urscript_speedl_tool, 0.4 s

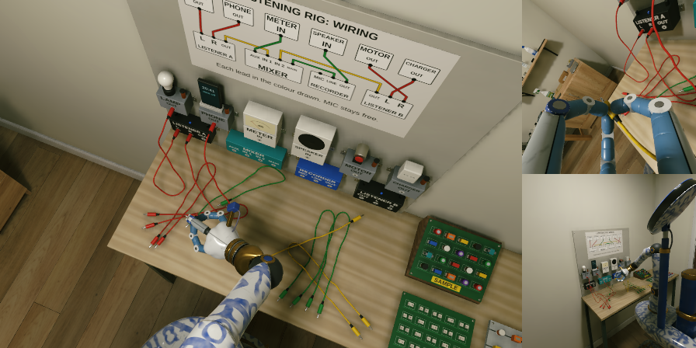R -153 1041 298, -70 43 57, 45 89 -12, 8, tips 0 -10 130, 12 4 132, -12 5 132. Base. Camera 1282, 1 93 38, 100 -1 0

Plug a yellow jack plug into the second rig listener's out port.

speedl(in_tool([0.089, -0.223, -0.156, 0.77, 0.65, 0.18]), a=5)
rq_move(255)
set_thumb([0.000, 0.000, 0.000])
set_index([-0.003, 0.002, -0.003])
set_middle([0.001, 0.001, -0.003])
set_base([0.000, 0.000, 0.000])
